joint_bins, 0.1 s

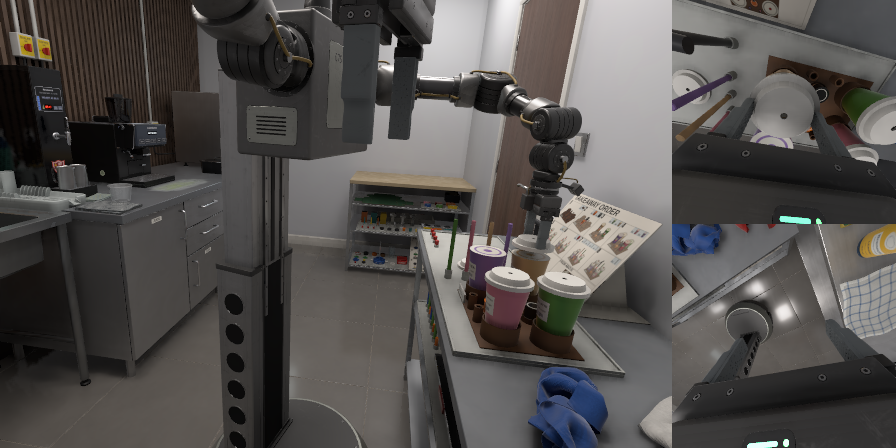R joints -9 125 11 117 -73 30 128, 372 -513 460, 0 0 -100, 0 -100 0, 110. L joints 91 21 -113 78 -69 5 -17, 588 211 196, 0 0 -100, 25 -97 0, 80. Torso joints 903. Base. Camera 462 -822 463, -37 89 -27, 92 39 5

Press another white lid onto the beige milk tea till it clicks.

128 128 128 128 128 128 128 255 128 128 128 128 128 128 128 163 128 128 128 128
